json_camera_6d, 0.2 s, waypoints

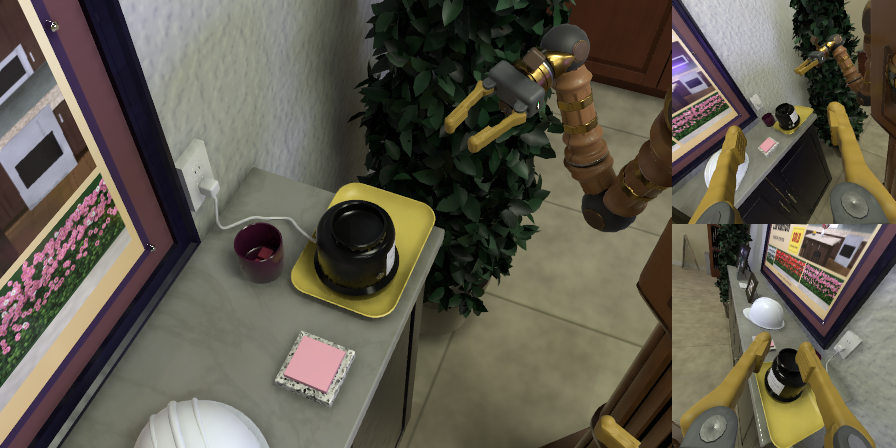R 192 -137 1045, -76 63 -17, -63 -63 45, 33. L 318 187 705, -41 -65 64, 91 -27 31, 100. Camera 1080, -4 -60 -80
{"right": {"position": [0.192, -0.137, 1.045], "rotation": [-0.178, -0.446, -0.877, -0.628, -0.634, 0.451], "gripper": 0.033}, "left": {"position": [0.318, 0.187, 0.705], "rotation": [0.031, -0.714, -0.699, 0.912, -0.266, 0.311], "gripper": 0.100}}

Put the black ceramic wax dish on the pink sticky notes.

{"right": {"position": [0.143, -0.098, 1.058], "rotation": [-0.283, -0.256, -0.924, -0.654, -0.653, 0.381], "gripper": 0.033}, "left": {"position": [0.317, 0.187, 0.705], "rotation": [0.030, -0.715, -0.699, 0.912, -0.266, 0.311], "gripper": 0.100}}
